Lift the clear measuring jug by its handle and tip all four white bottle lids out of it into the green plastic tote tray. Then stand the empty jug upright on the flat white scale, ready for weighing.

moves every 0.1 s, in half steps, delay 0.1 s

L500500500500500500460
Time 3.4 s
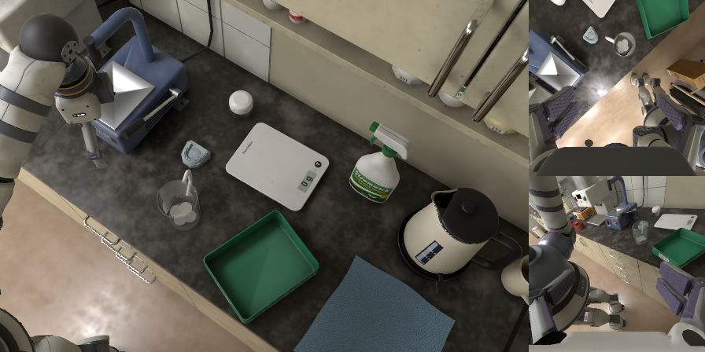C566 R449706244477550584595529509120e425702146 L437685357500600500517500401120e405659307

L507512505498494502460
L520534514493482508460
L532558524488470511500
L542576532485460514460
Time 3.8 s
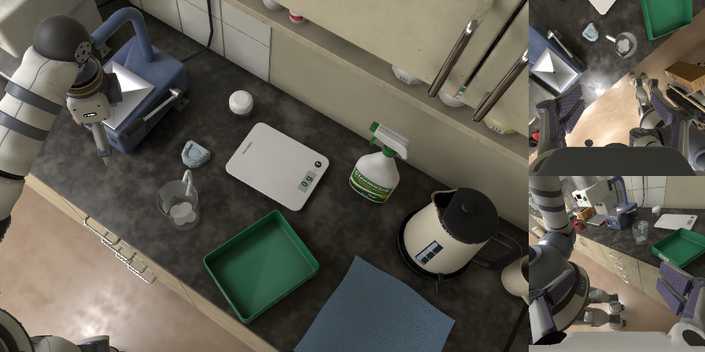C566 R449707244477550584595529509120e425702146 L440689358496600497526498403093e407660308

L547586535483454516500
L547588535484452518500
L546592533484452518500
L544594531483452516500
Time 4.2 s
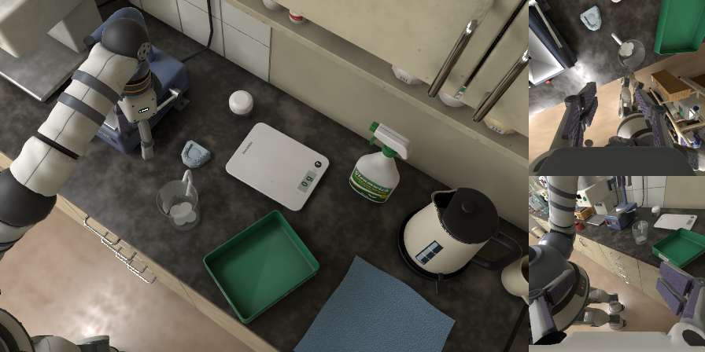C566 R449706244477550584595529509120e424702145 L449707365487598482556492417065e418668321

L541594530485452516500
L541596528485452516500
L538596522483454514500e513558575
L535596519483454514500e499554578
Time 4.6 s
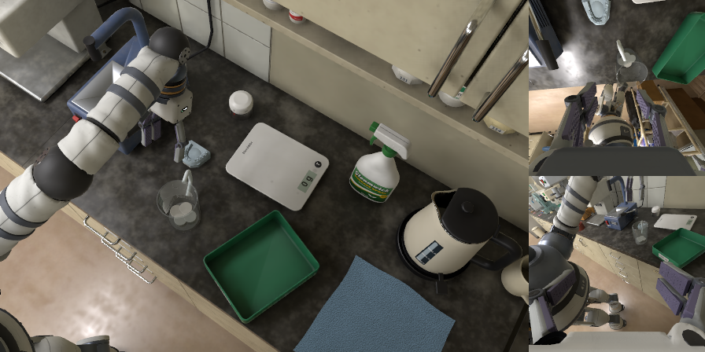C566 R449706244477550584595529509120e424702145 L458727371483593466581494442065e426682336

L528588514487456513500e496548566
L521582510488460511500e501546549
L513566505490468508500e499536533
L508550500491476506500e500526520
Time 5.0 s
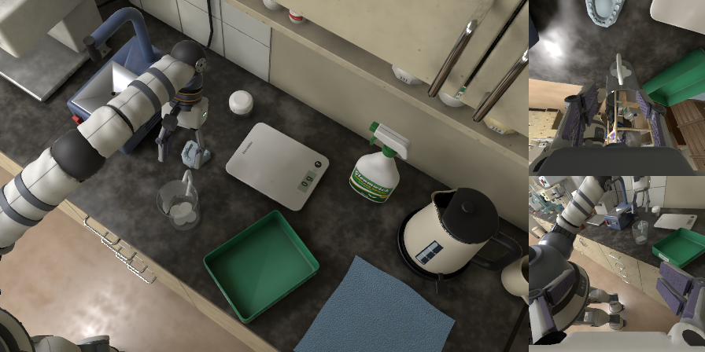C566 R449706244477550584595529509120e425702145 L463744373486587452595498469065e426693349

L504536499495484503500e504516507
hold
hold
hold
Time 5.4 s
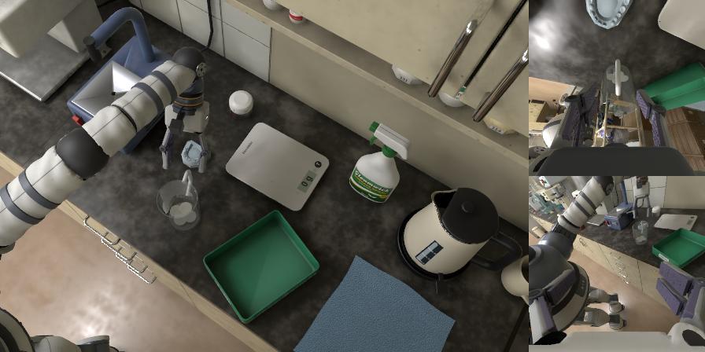C566 R449706244477550584595529509120e424702146 L463750373489585448598500478065e426697352

L500504500
L502522500
L503542497500498502500
L503554495500498502500
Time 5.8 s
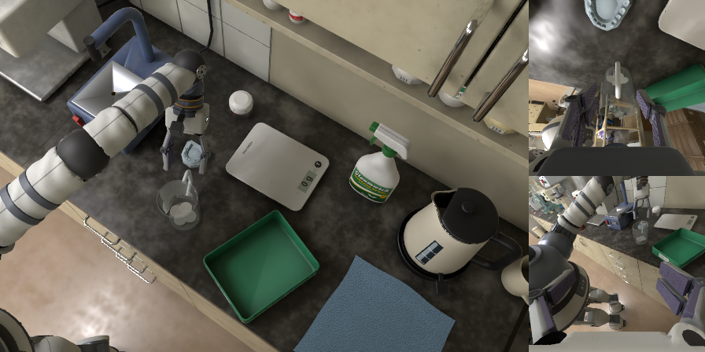C566 R449706244477550584595529509120e424702146 L464753373489585448598500478065e426697352

L501552494502500500475
L499542494
L499530496
L500516500
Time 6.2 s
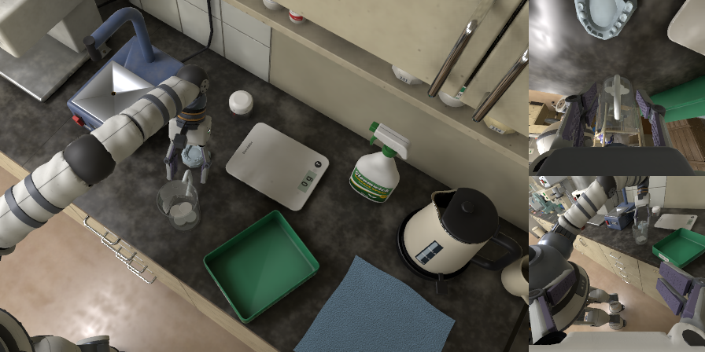C566 R449706244477550584595529509120e424702146 L464763372488585449598500478057e429700350

hold
L500500500
L500500500500500500460
hold
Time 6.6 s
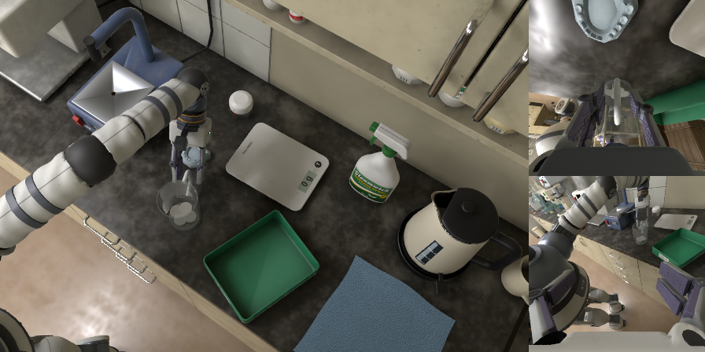C566 R449706244477550584595529509120e424702146 L464764372489585449598500478037e429700350

L500500500
hold
L500496500
L500482500
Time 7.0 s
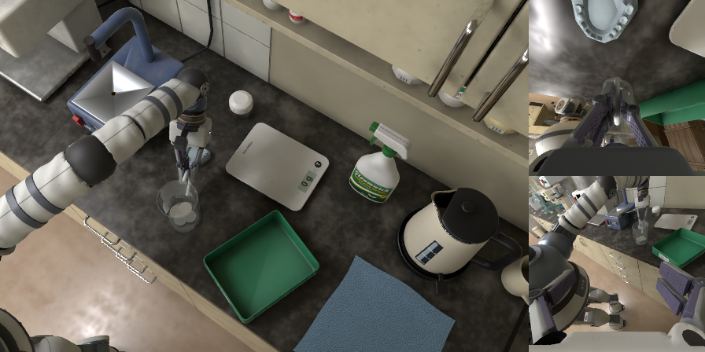C566 R449707244477550584595529509120e424702146 L464764372489585449598500478009e429700350

L500464500
L500440500
L500428500
L500434500
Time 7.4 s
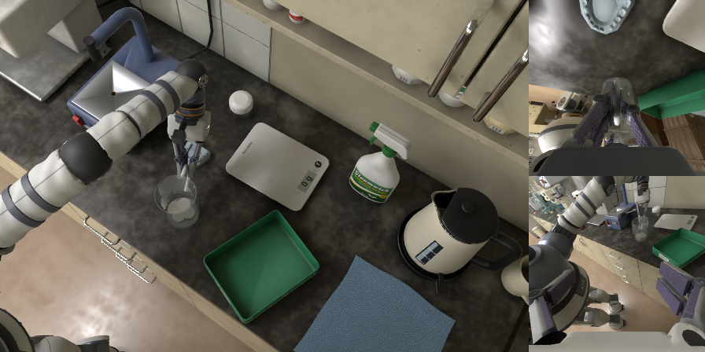C566 R449706244477550584595529509120e424702146 L464755372489585449598500478009e428697350

L500452498
L500474500
hold
hold
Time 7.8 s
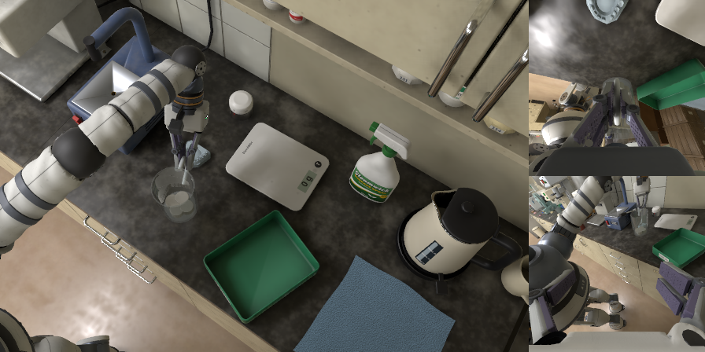C566 R449707244477550584595529509120e424702146 L464747372488585449598500478009e426694351

hold
L520496487499502488500
L543492474498504474500
L569488460498506462500e501472469
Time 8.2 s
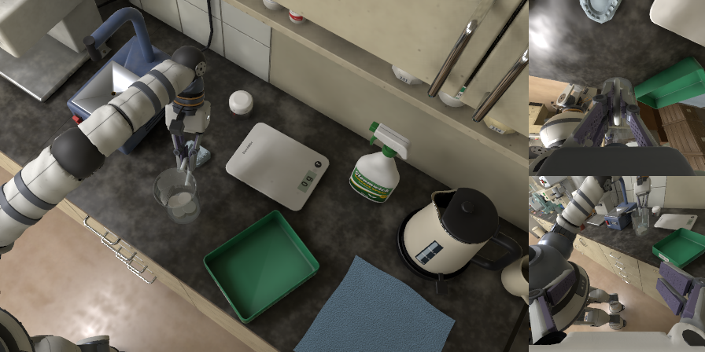C566 R449707244477550584595529509120e424702146 L466747370493585449597495477009e426694350

L586486452498508453500e502472465
L595486446499508449500e505474466
L597482446499508449500
L599486445499508451500
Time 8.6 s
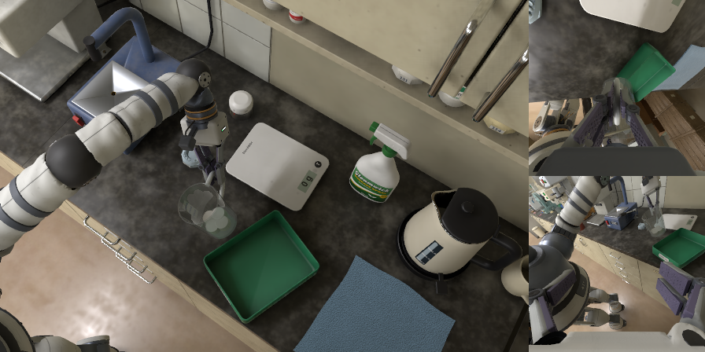C566 R449706244477550584595529509120e425703146 L484744360517583447589464472009e426688344

L599492447500508453500
L599494447499508451500
L599496445497508449500
L597498446496508446500
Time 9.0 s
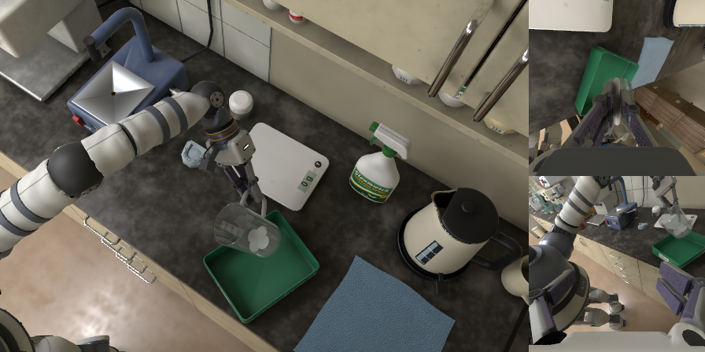C566 R449707244477550584595529509120e425702146 L507743348543571444567433467009e429689340

L591500449498508445500e515522493
L582500453498508443500e515526495
L569500458498508445500e509526504
L552504466498508445500e507528515
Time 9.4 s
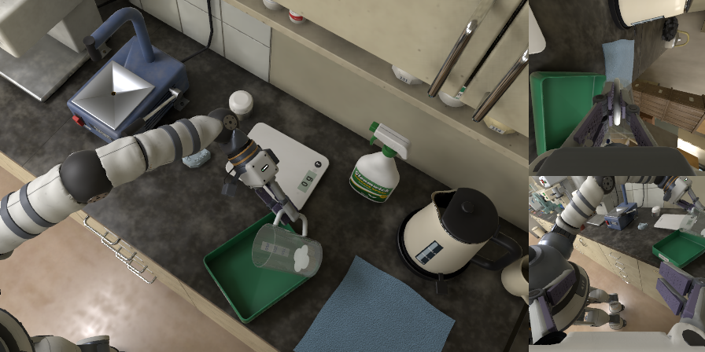C566 R449707244477550584595529509120e425702146 L524743337563549440535413465009e432694339

L537500473498508443500
L515500484498508445500
L496500493499508447500
L481502498499508451500
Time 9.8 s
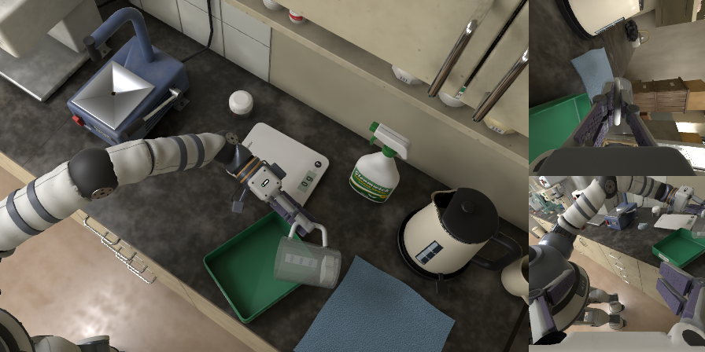C566 R449707244477550584595529509120e425702146 L528743333573525436501407464009e432698343

L475500499498508453500
L476500501499508457500
L476502503500508461500
L478502503499508466500e501538514
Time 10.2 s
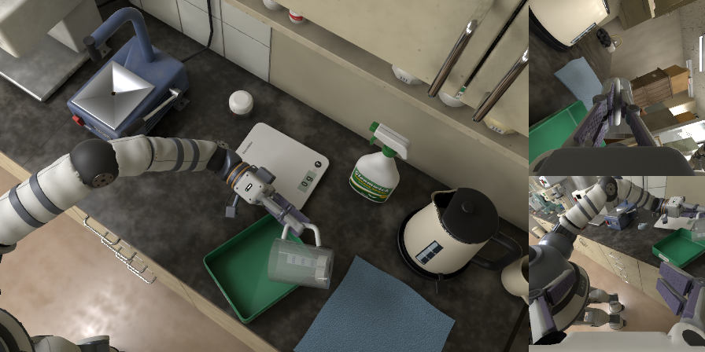C566 R449706244477550584595529509120e425702146 L524743333574501432470411466009e430703350

L478500503499506466500
L478500503499506467500
L478500503499506469500
L482500504498506474500
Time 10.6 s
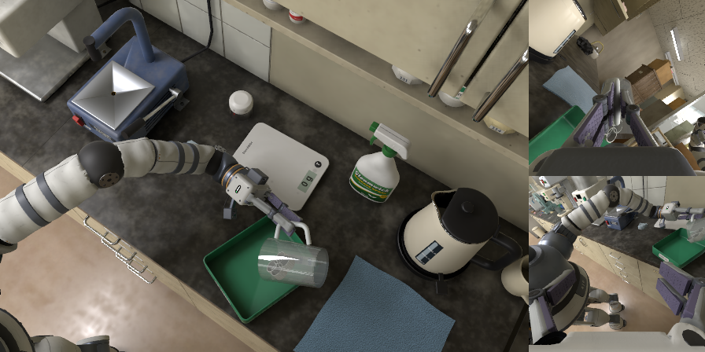C566 R449707244477550584595529509120e425702146 L519743334569484429448421468009e430711353

L486502501499504478500
L492502502499502486500
hold
hold
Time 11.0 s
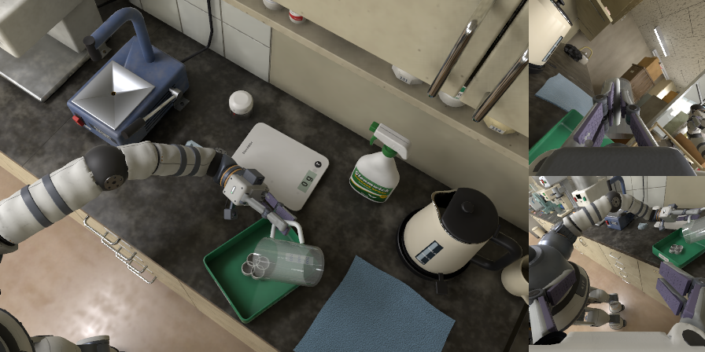C566 R449707244477550584595529509120e425702146 L517743335564474428437428470009e430718354

hold
L497502507492494510500
L495502515482488520500
L491500525474482530500
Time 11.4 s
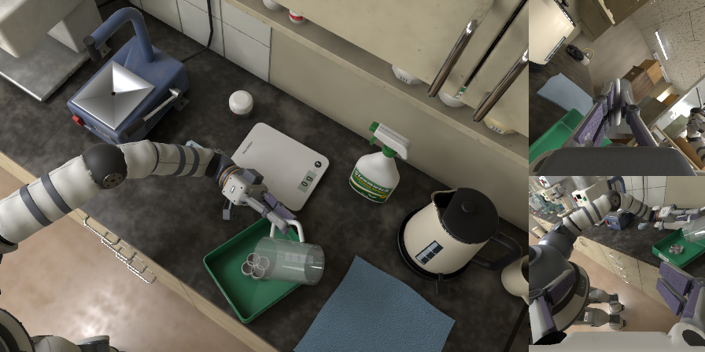C566 R449707244477550584595529509120e425702146 L516744336567475431442424471009e430716355

L490502531469480538500
L488504539466476540500e471444519
L487506544464476543500
L486508546464476541500
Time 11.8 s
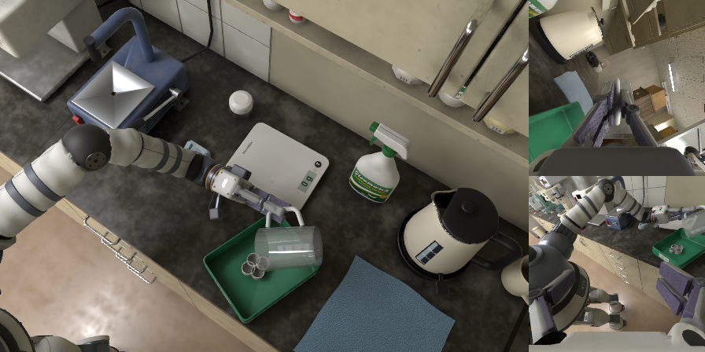C566 R449707244477550584595529509120e425702146 L514745343583481448468407483009e424706359

L484506549464476541500
L483510551464476541500
L483510553464476543500
L483510553464476541500
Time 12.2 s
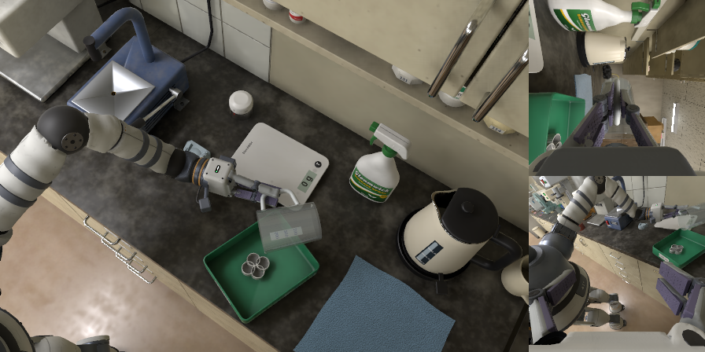C566 R449707244477550584595529509120e425702146 L511746353594497467499400505009e416696363

L481508553464476541500e469456499
L482510555466474540500e470456494
L482508555466474542500
L482514555464474543500
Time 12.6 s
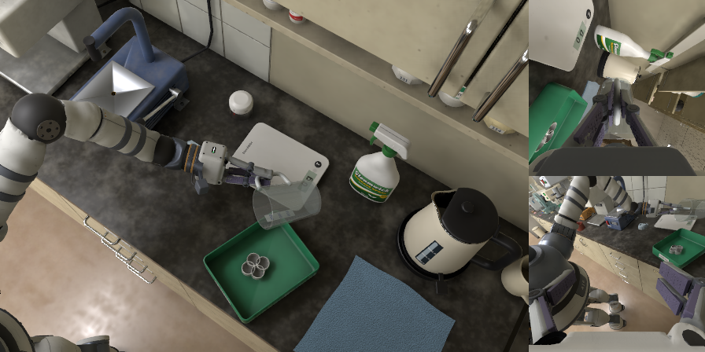C566 R449707244477550584595529509120e425702146 L507749366596523484528411536009e408685363

L483508553464476541500
L483510553464476541500
L483508553464474541500e500478482
L485508551464472541500
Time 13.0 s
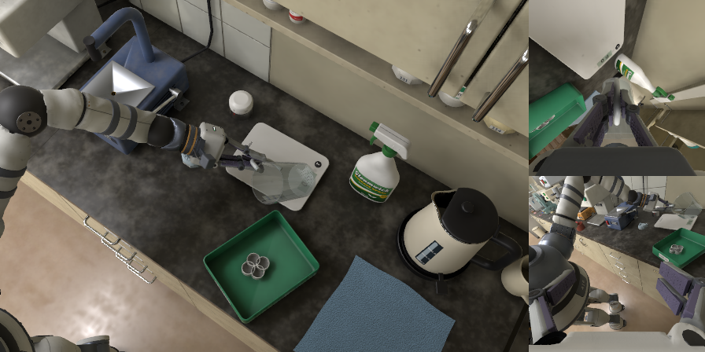C566 R449707244477550584595529509120e425702146 L503751375589545490542431559009e403682364

L486508548464472543500
L489512541464474543500
L490510537464474543500
L491512533464474541500
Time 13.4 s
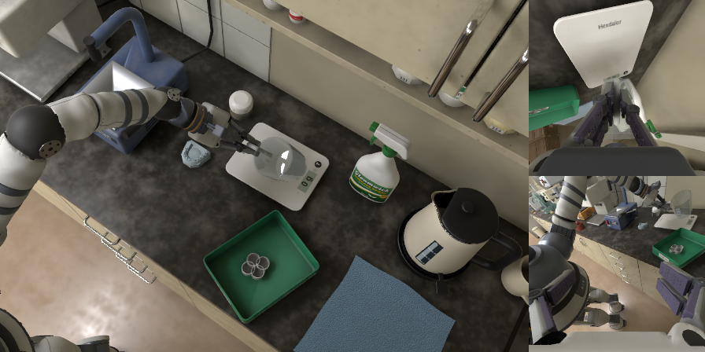C566 R449707244477550584595529509120e425702146 L500753385573567491545462581009e413679353

L493510526465476538500
L494510520471478535500
L495508515476482530500
L498514509484488518500
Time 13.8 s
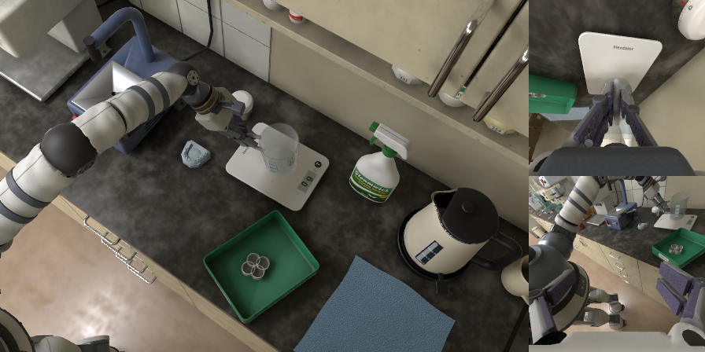C566 R449707244477550584595529509120e424702145 L498754391554583485536493593009e423689350

L498524502
L500524500496498501500
L500518500
L500512500
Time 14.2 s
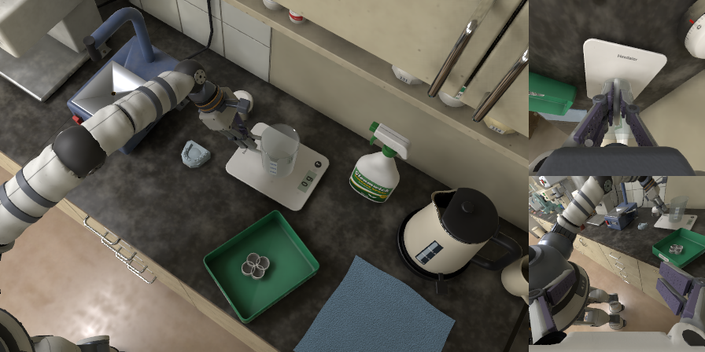C566 R449707244477550584595529509120e424702146 L498758392550585482533501594009e425696352

L500510500
hold
L500502500
hold
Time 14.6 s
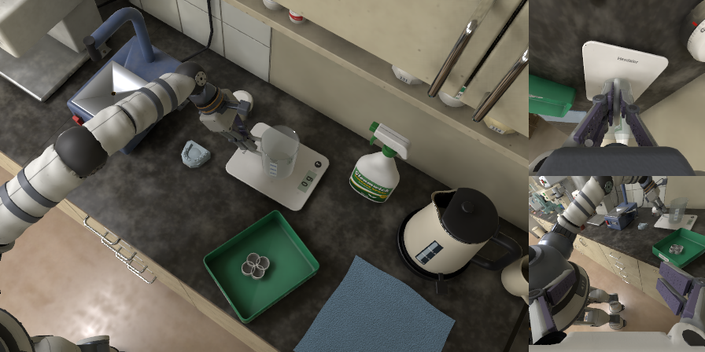C566 R449707244477550584595529509120e424702146 L498760392550585482533501594009e426697353

hold
L500502500
L500504500502500500540
L500504500500500500540
L500504500500500500540
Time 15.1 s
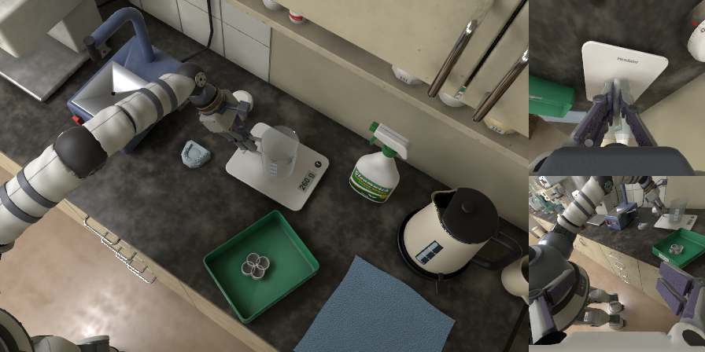C566 R449706244477550584595529509120e424702146 L498760391550585483533500594009e426696353

L500504500500500500540
L502502500500500500538
L500498500
hold
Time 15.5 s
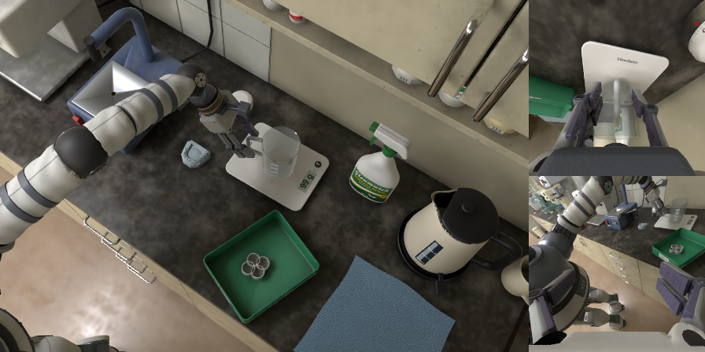C566 R449707244477550584595529509120e425702146 L498761391550585482533500594049e426697353

hold
L498496500500500500540
L486478503500500500540
L471456506
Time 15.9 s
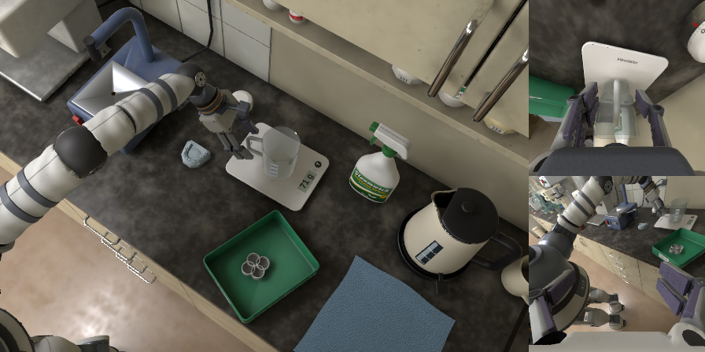C566 R449707244477550584595529509120e425702146 L497759392550585482533500594084e425695352

L452436506
L440426505
L437428504e465436481
L441436501
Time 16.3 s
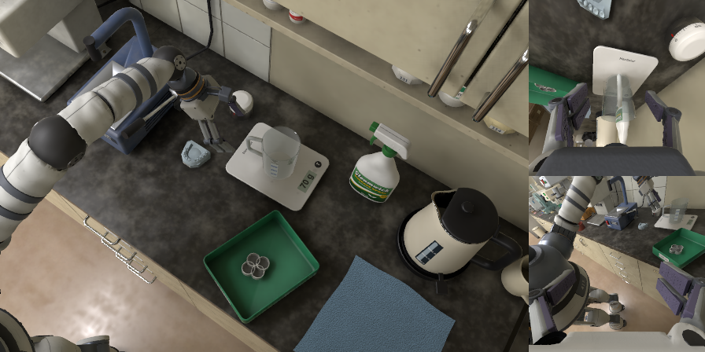C566 R449706244477550584595529509120e425702146 L488747393551584483533500594090e420685351

L452450498
L463462498
L477480499
hold
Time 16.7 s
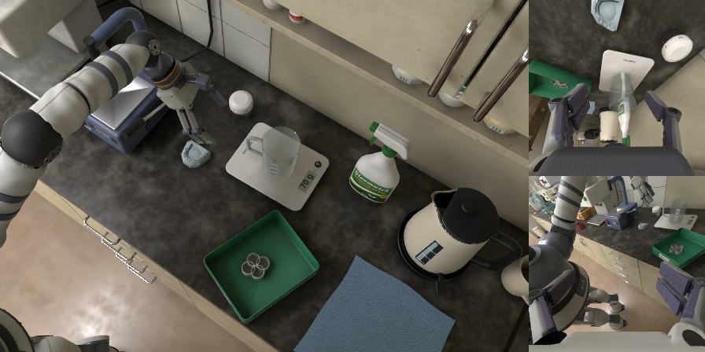C566 R449707244477550584595529509120e424702146 L479737393551584483533500594090e414675348

hold
hold
hold
hold
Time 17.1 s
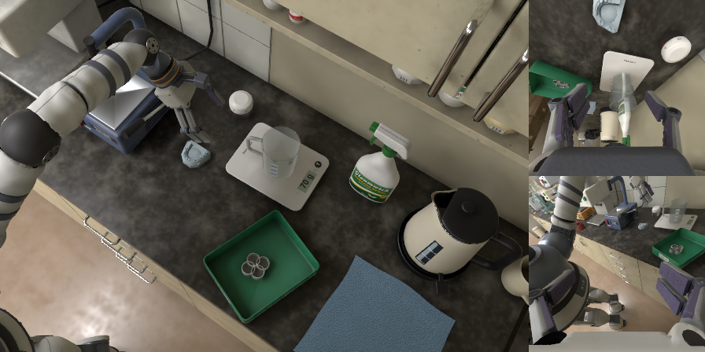C566 R449707244477550584595529509120e424702146 L478737393550585482533500594090e413675348

hold
hold
hold
hold
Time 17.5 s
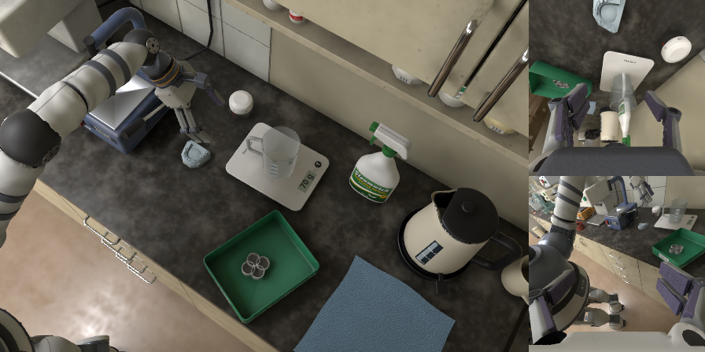C566 R449707244477550584595529509120e424702146 L478737393550585482533500594090e413675348

hold
hold
hold
hold
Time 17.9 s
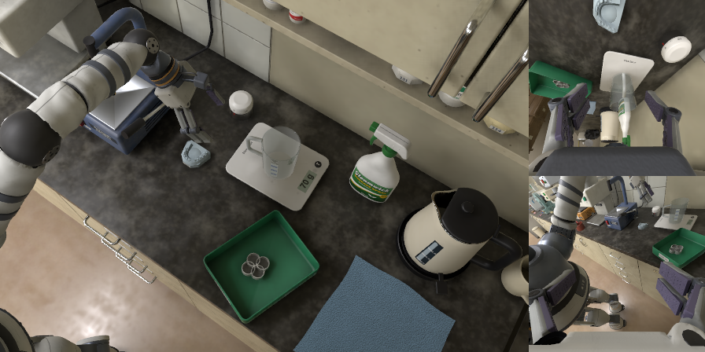C566 R449707244477550584595529509120e424702146 L478737393550585482533500594090e413675348

done
